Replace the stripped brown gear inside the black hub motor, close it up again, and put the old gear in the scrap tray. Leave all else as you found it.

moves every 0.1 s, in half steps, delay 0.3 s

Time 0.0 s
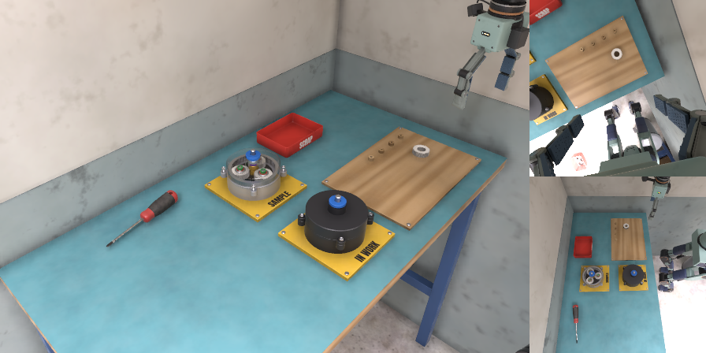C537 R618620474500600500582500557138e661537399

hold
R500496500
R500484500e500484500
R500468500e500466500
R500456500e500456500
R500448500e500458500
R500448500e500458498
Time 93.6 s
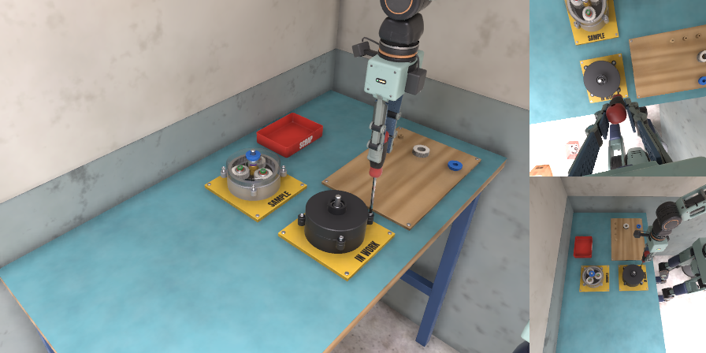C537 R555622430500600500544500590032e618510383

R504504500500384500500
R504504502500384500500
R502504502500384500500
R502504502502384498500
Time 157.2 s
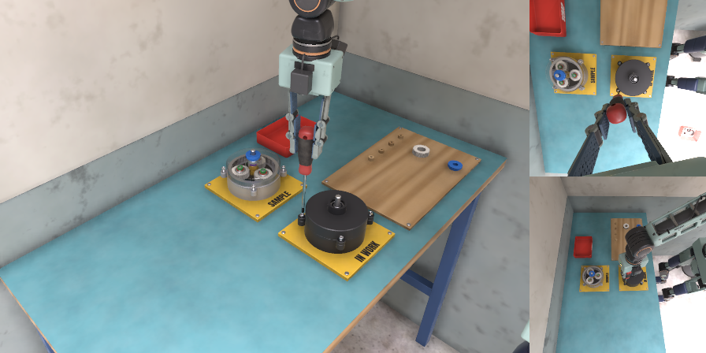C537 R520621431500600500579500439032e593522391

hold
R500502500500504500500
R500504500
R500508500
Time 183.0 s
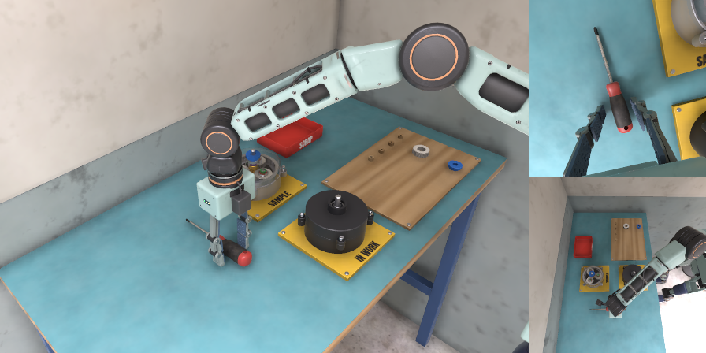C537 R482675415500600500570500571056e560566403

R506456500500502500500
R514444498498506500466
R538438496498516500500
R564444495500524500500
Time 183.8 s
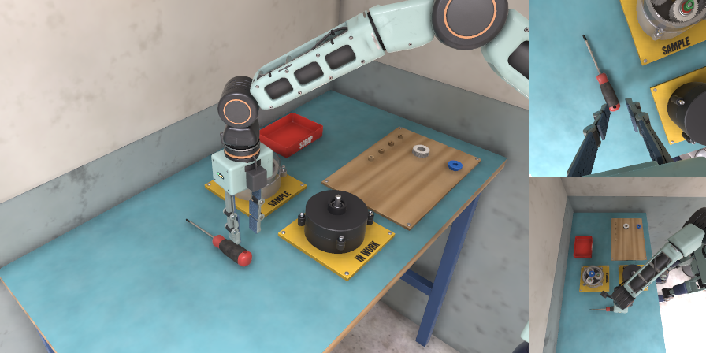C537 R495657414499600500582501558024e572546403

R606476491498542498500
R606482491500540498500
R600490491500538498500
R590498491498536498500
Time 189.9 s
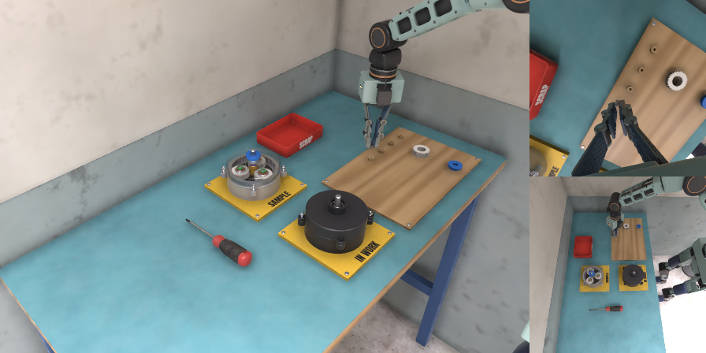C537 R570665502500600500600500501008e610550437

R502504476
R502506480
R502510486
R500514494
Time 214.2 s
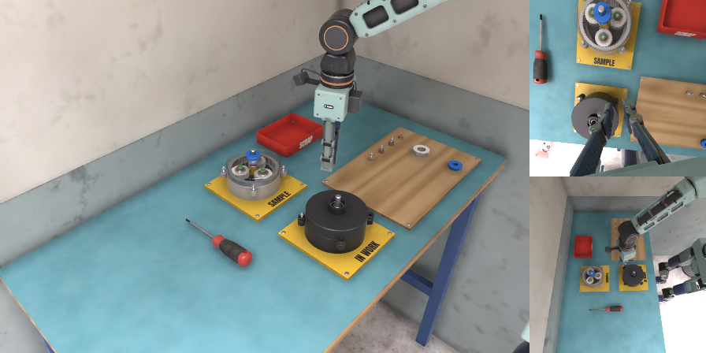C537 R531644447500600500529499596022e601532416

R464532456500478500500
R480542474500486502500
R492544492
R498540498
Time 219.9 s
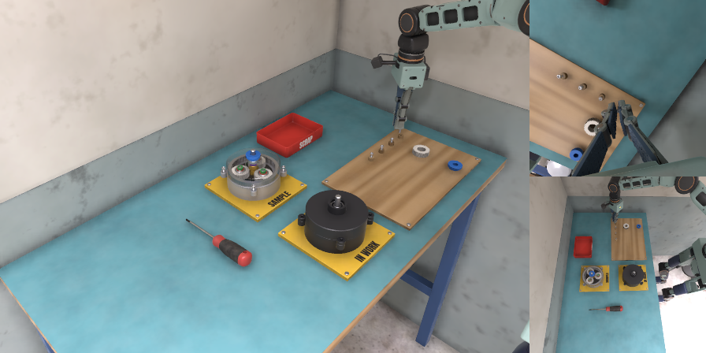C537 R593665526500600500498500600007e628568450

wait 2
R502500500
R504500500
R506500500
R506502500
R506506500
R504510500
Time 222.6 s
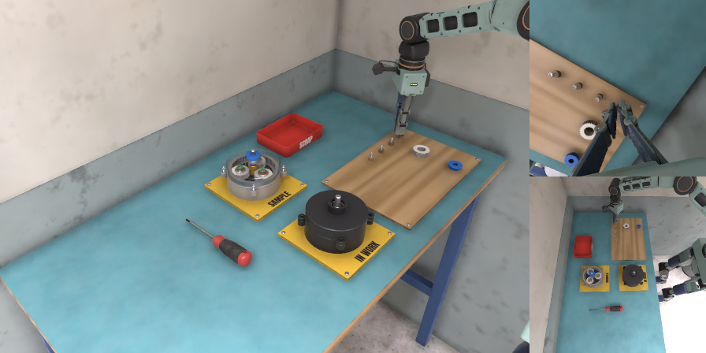C537 R594670526500600500498500600007e629570450

hold
hold
R500492500
R500482498
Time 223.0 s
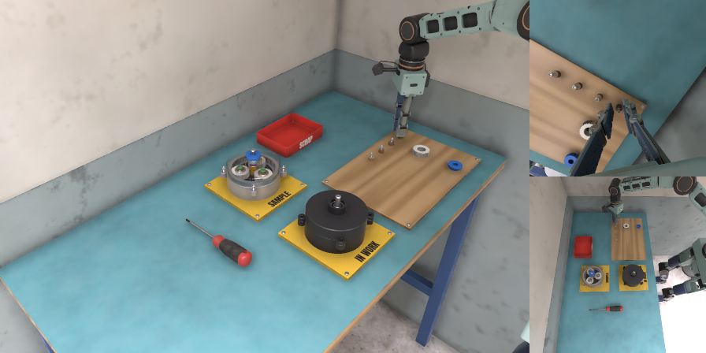C537 R594670526500600500498500600022e629570450

R498468494500502500500
R492458486500504500540
R480452466500508502540
R465456442500514502540e508436476
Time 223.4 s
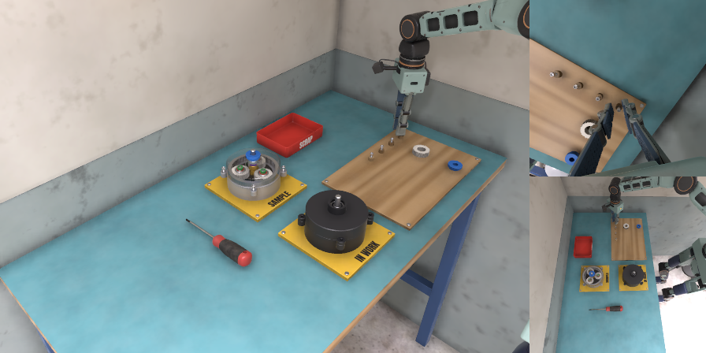C537 R594667525500600500498500600022e629568450

R455460424500518500540
R451464416498518500540
R447468412498520500540
R449470412498522500540
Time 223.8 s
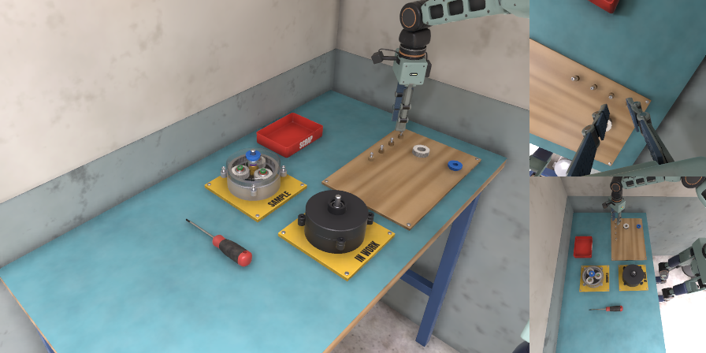C537 R588658516500600501506499600054e630554444

R447474410498522500540
R447476410498520500535
R447480410498520500500
R447482408498520500500
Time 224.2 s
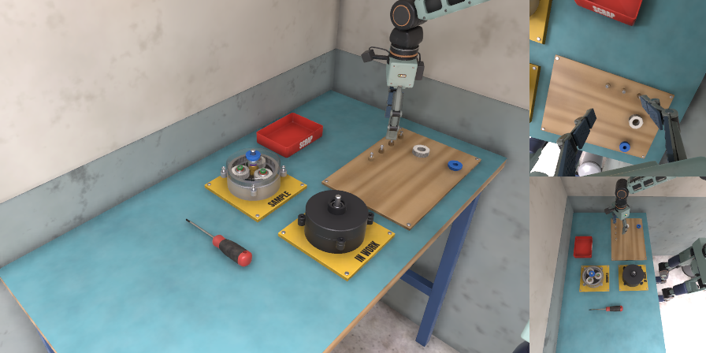C537 R577651497500600501522499598111e626540434

R445486408498522500500
R445488408498522500500e478470462
R443492407498522502500e478474462
R445496406498522502500e474478462
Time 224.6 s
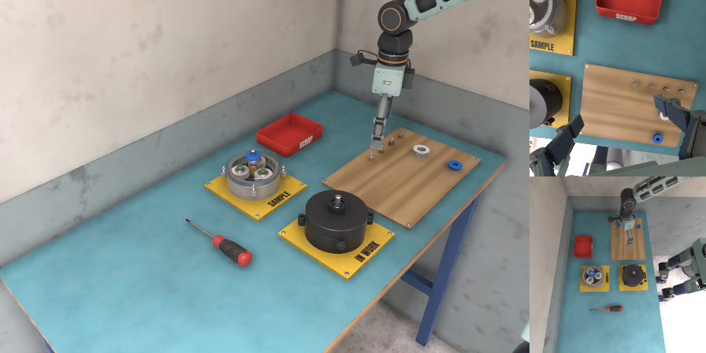C537 R566646478500600500537500593138e620531424

R445498408500520500500e470482462
R447500410500520500500
R445506408498522500500
R447510410498522500500
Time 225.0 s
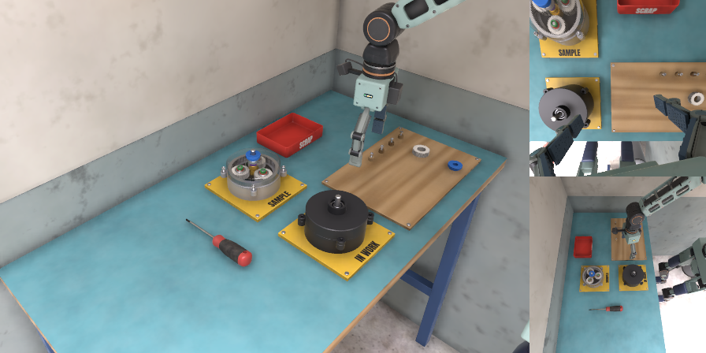C537 R554645458500600500552500586138e614526415

R451518420498518500500
R459526432498514502500
R474542456500510502500
R488554478
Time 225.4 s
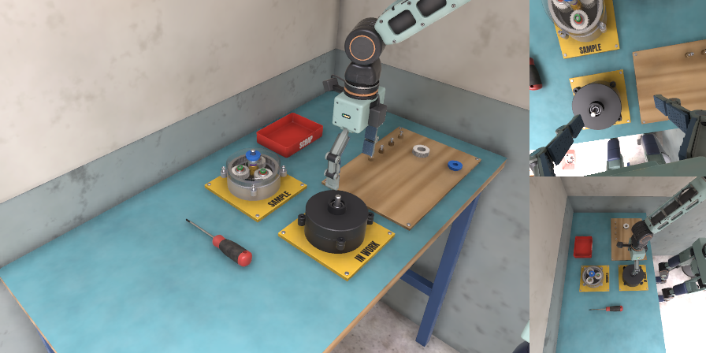C537 R542646438500600500565499576138e606524408

R496556492498502500500
R498552498
R500544502
R500536502
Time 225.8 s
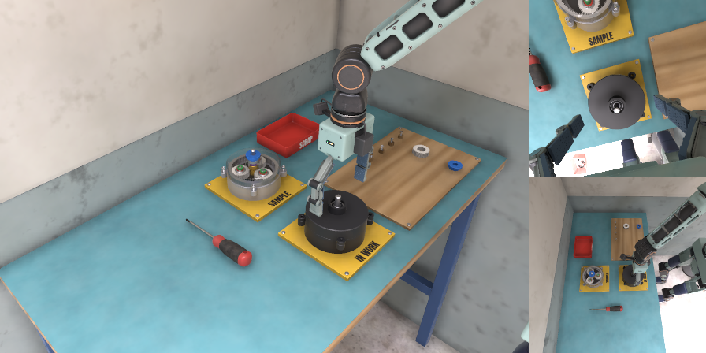C537 R537656430500600500569500572138e599528409

R500522500
R500512500
R502506500
hold
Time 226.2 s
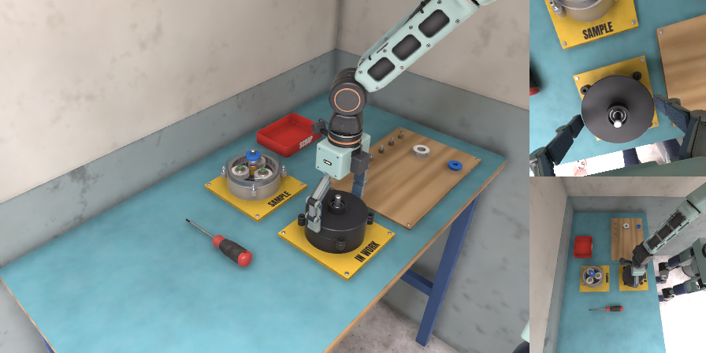C537 R537665430500600499570500572138e596532412

hold
R500500500500500500460
R500500500500500500460
R500500500500500500460
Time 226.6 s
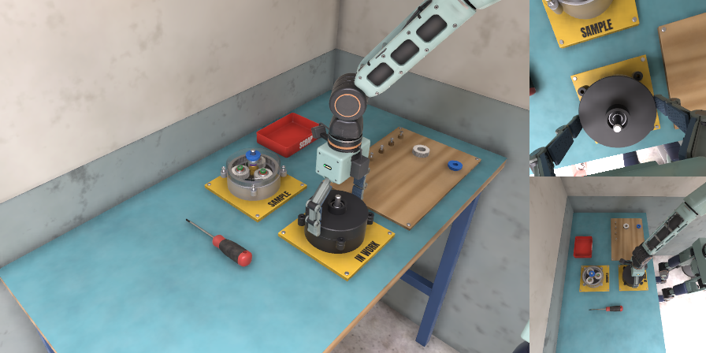C537 R538666430500600499570500572138e595532412

hold
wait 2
R500500500500500500460
R500500500500500500490
R500500500500500500490
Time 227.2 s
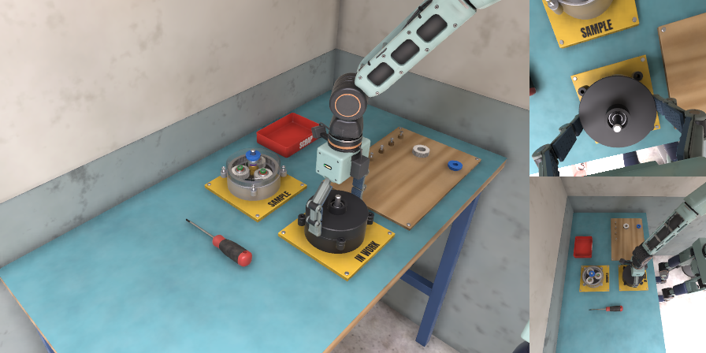C537 R538666430500600499570500572132e595532412

R500500500500500500490
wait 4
R500498500
R500494500
R500488500
R500480500
R498474500
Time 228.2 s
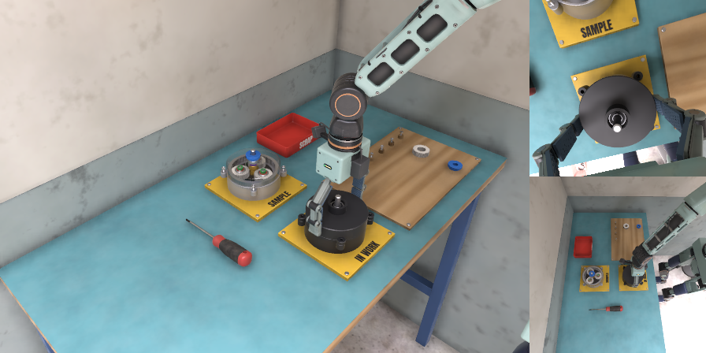C537 R538666430500600499570500572131e596532412

R498470500
R500468500
R500474500
hold
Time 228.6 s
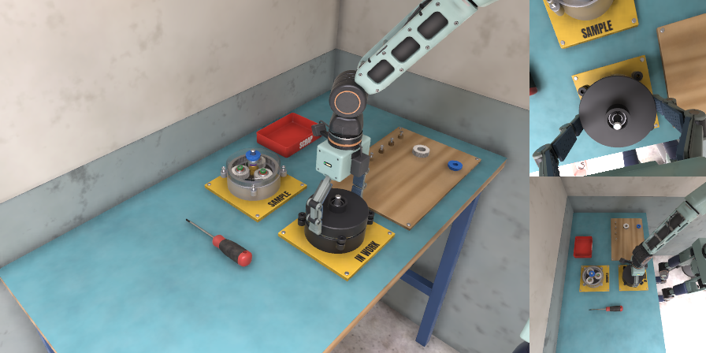C537 R538664430500600499570500572131e597530411

R500490500
hold
hold
R500494500
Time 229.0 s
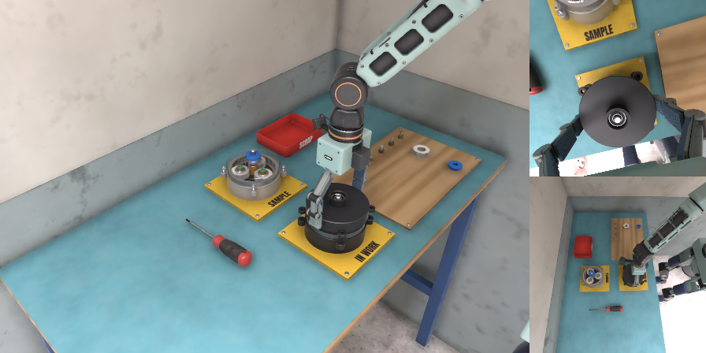C537 R537661430500600499570500572131e598529410

R500498500e500504508
R500506500
R500514500
R502520500
R502518500
R502518500
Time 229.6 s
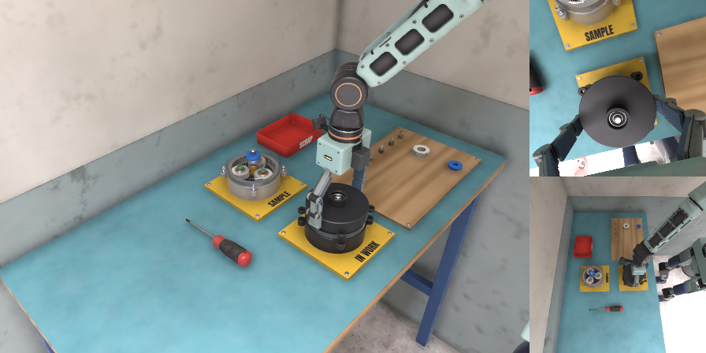C537 R537662430500600500569500572131e597530412

R500514498500500500510
hold
hold
hold
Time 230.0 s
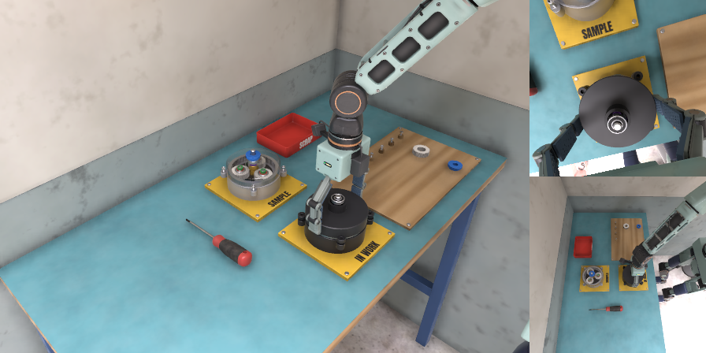C537 R537666430500600499570500572131e596532413

hold
hold
R500490500
R500478500
R502460500
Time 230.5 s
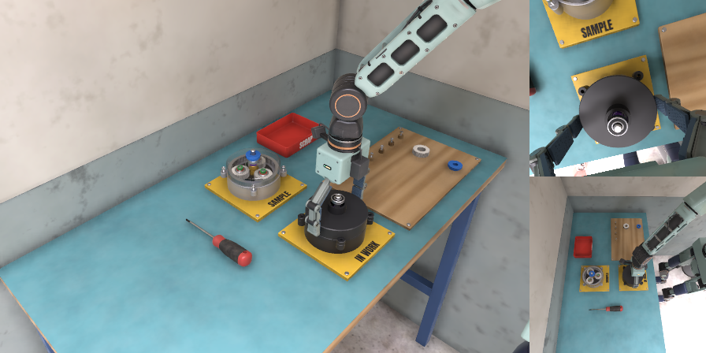C537 R537666430500600500570500572138e596532413

R502448500500500500460
R500446500500500500460
R500452500500500500460
R500464500500500500460
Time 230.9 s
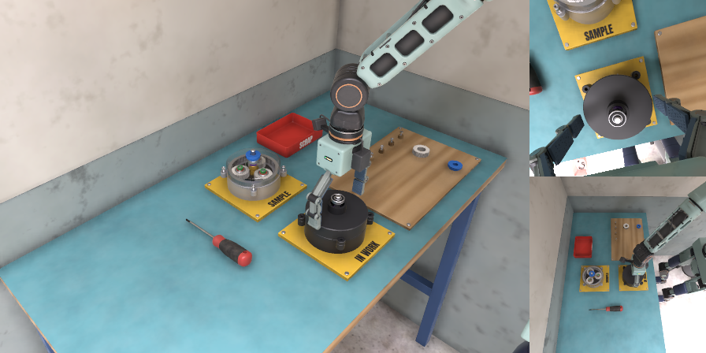C537 R538658430500600500570500572137e599528410

R500478500500500500460
R500490500500500498460
R498498500500500498472
hold
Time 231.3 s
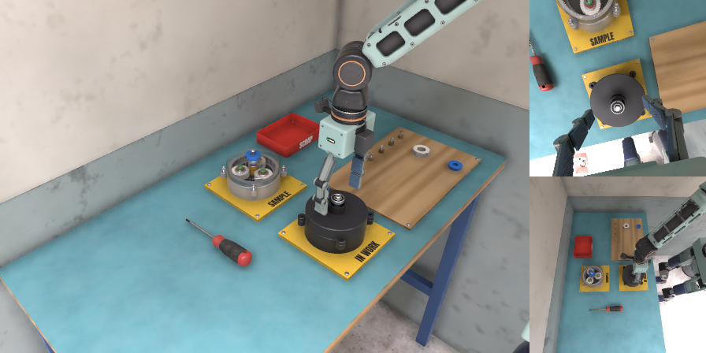C537 R538650430499600500569500572088e602524407

R500502502500500500460
R502500500500500500460
R502500500500500500460
R500500500500500500460
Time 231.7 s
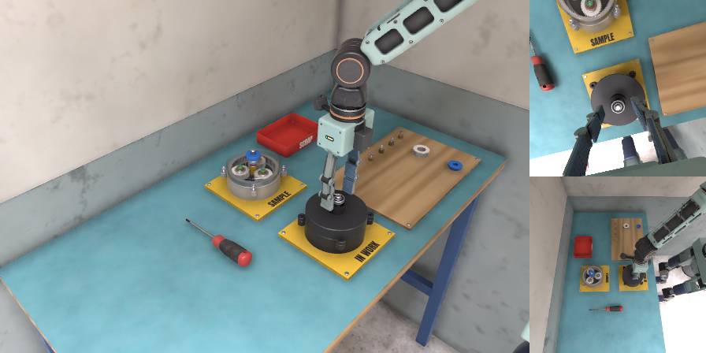C537 R537650430500600500569500572054e602525407

R500500500500500500471
hold
hold
hold
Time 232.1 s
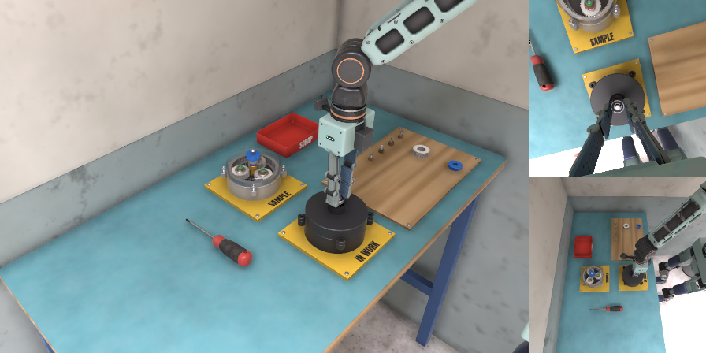C537 R538650430500600500569500572027e602525407

R500496500
R500492500
R500480500
R500468500
R504456502
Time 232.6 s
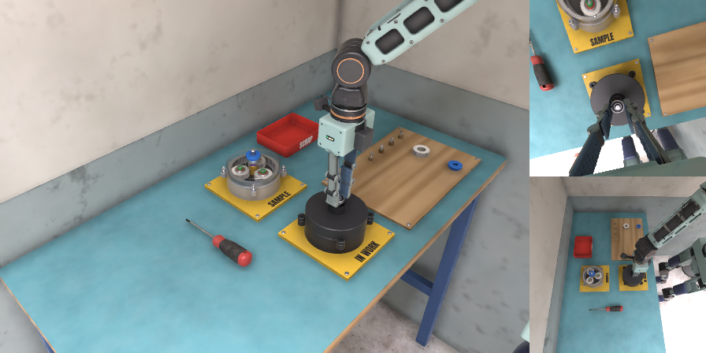C537 R538650430500600500569500572027e602525407

R510456504
R534476512
R558498521
R580518529
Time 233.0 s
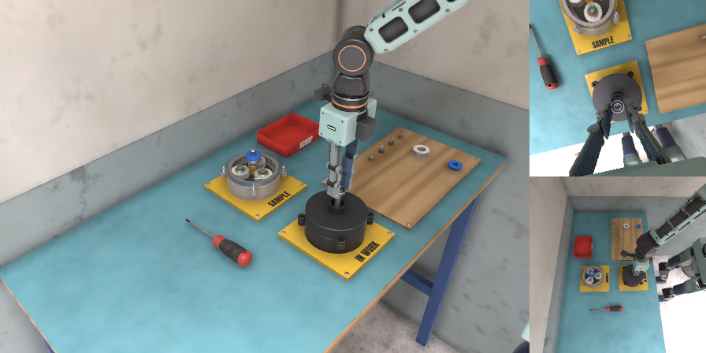C537 R539642430500600500570500572027e606521404

R590534533e542494510
R592548535
R590556535
R580568531
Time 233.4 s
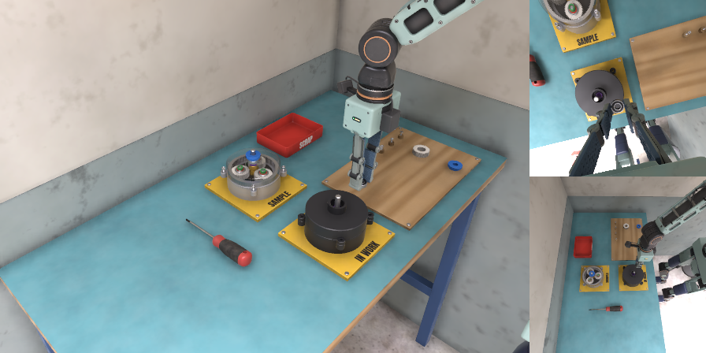C537 R554645436500600500570500572027e614519404

R570576527
R550576520
R532568512
R516552506
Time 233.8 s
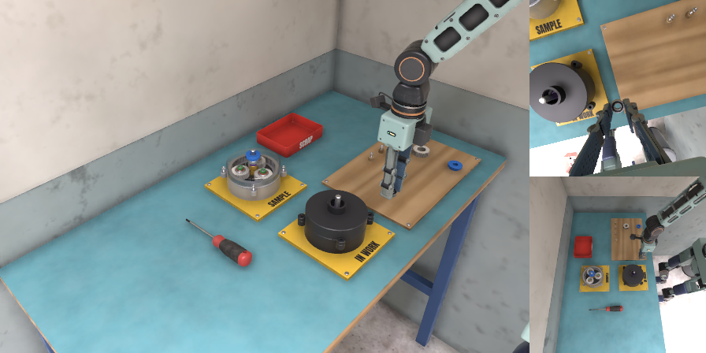C537 R572660443500600499569501572027e618522411

R504536502
R500520500
R500510500500500500513
hold
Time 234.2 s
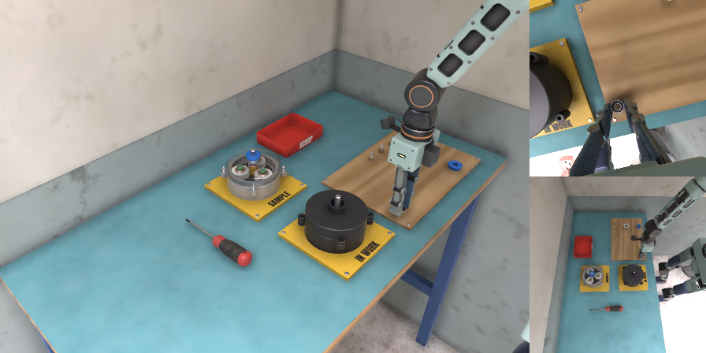C537 R576672444500600500569500572027e615527418

hold
hold
hold
hold
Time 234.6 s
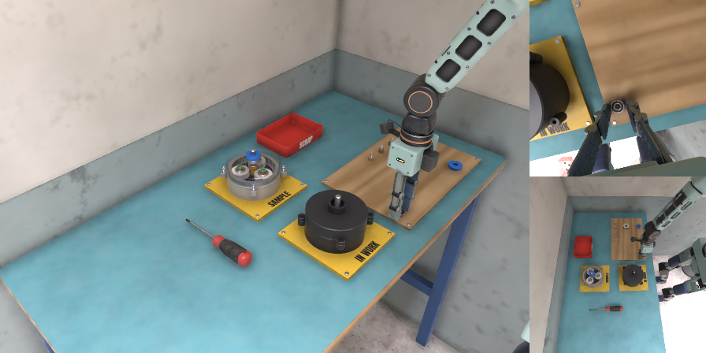C537 R576673445500600500569500572040e614528418

R500488500
R500474500500500500540
R498448498500500500540
R492426496500500500540
R472420490500500500540
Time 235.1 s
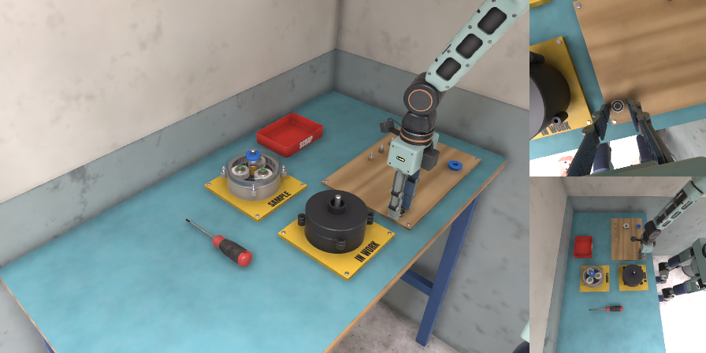C537 R576670445500600500569500572040e615526417

R450426480500500500540
R426442473500500500540
R412458467500500500540
R402474463498500500539e462510502
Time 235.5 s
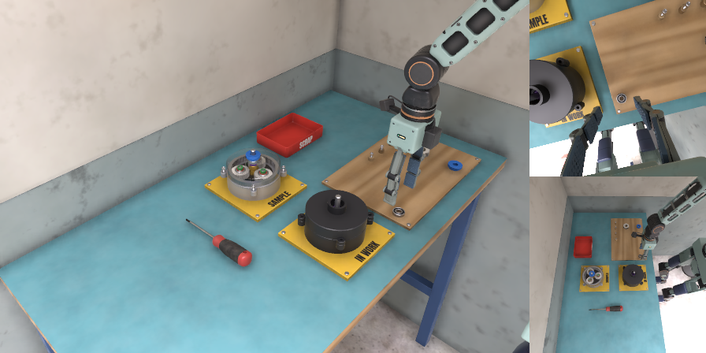C537 R571654442500600500570500572085e619519407

R400488461e456518510
R406500465e450522510
R418512469e450526510
R444530481
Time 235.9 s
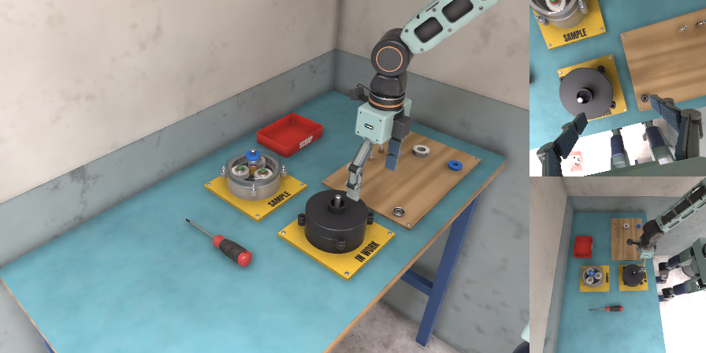C537 R550648435500600500570500572138e611521406

R472548490
R490554498
R498554500
R500546500
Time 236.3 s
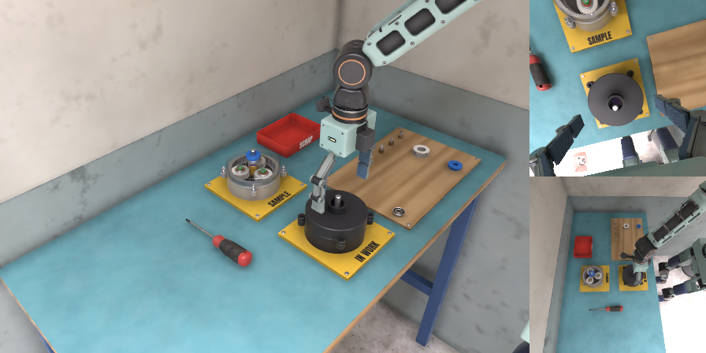C537 R538654430501600499569500572138e601527409

R502536500
R502526500
R500514500
R500506500
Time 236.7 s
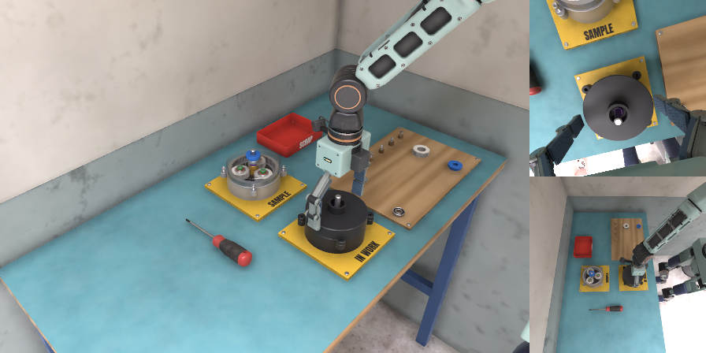C537 R537664430500600499570500572138e597531412

hold
hold
R500500500500500500460
R500500500500500500460
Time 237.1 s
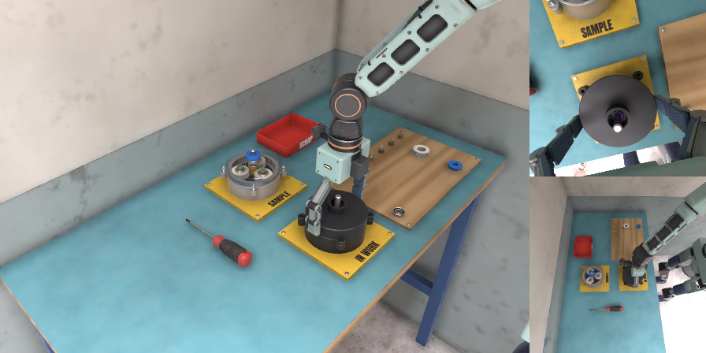C537 R537666430500600499570500572138e596532412

R500500500500500500460
R500500500500500500460
R500500500500500500490
R500500500500500500490
R500502500500500500490
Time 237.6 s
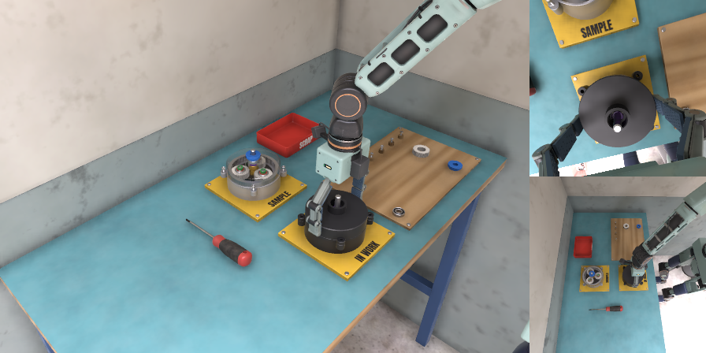C537 R537666430500600500570500572132e596532412

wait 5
R500498500
R500492500
R500482500
R500472500
R500462500
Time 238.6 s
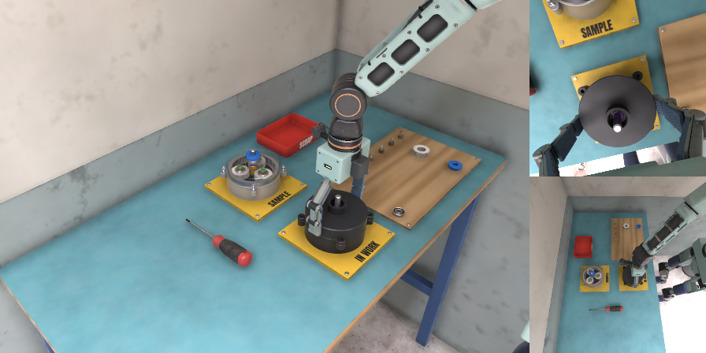C537 R538666430500600500570500572131e596532412

R498454500
R500448500
R502450502
R506452504
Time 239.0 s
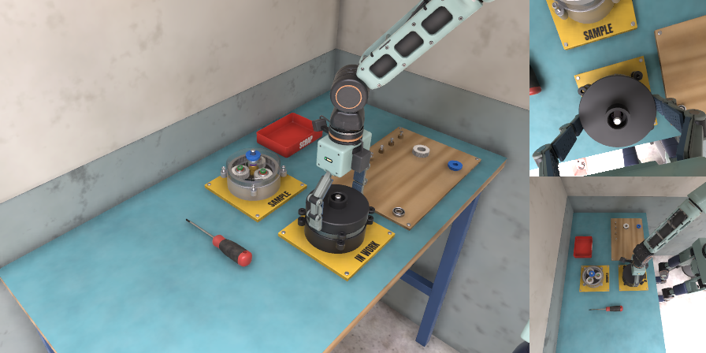C537 R537660430500600500570500572131e599528410

R512458510
R532472528
R554486544e538490510
R571498559
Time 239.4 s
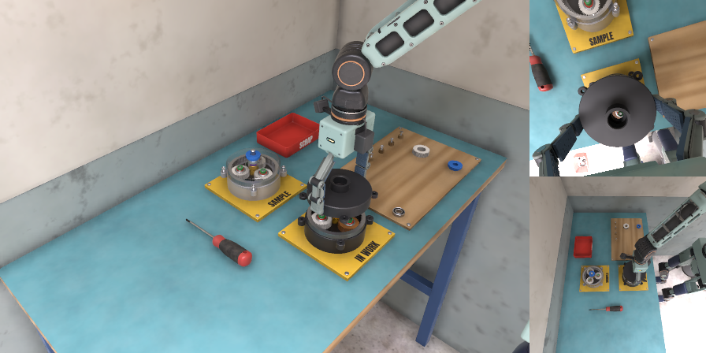C537 R538649430500600500569500572131e604524406

R581508567
R583518567
R581528565
R579538565502500498500
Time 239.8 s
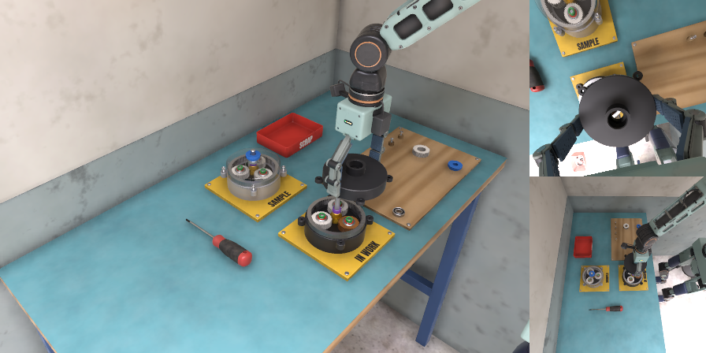C537 R551647441500600499569501572131e613522409

R577542563
R577544561
R575546561
R575548561e534530548
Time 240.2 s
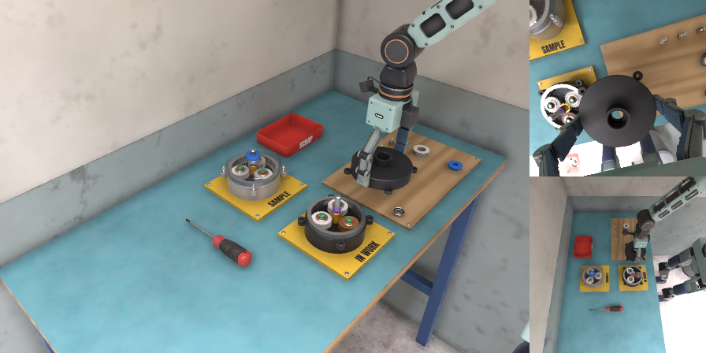C537 R568654455500600500569500572131e619525416

R571550557e534534548
R554550544e520534540
R532548528e506532530
R514542514e496526524
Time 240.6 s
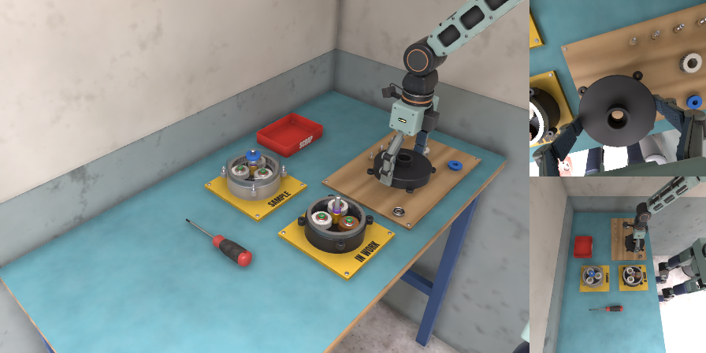C537 R584665468500600499569500572131e626531426

R504532504e492518516
R500518500e492510508
R500510498500500500510
R500504500
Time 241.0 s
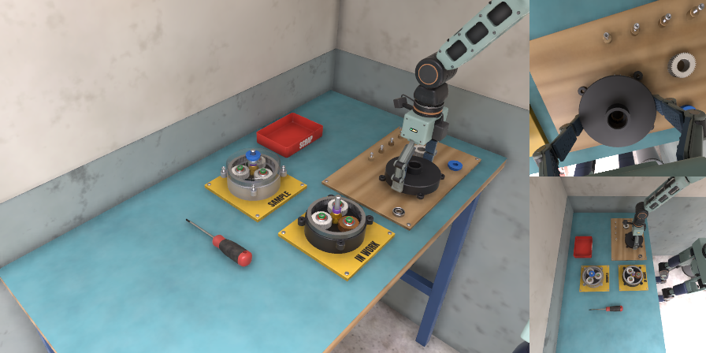C537 R591675474500600500569500572131e626537431

hold
hold
R500500498
hold
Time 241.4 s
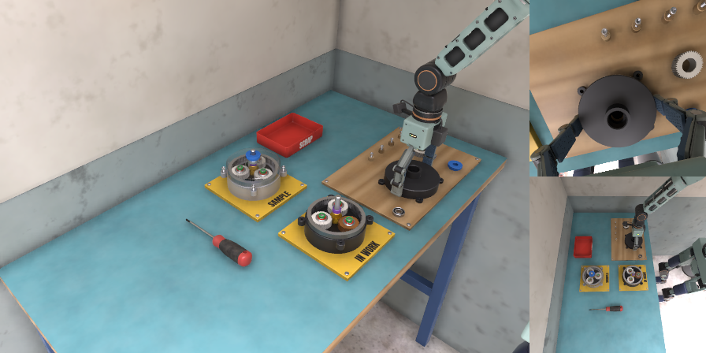C537 R590677474500600500569500572138e626538432

hold
R500486500
R500468500
R498442498
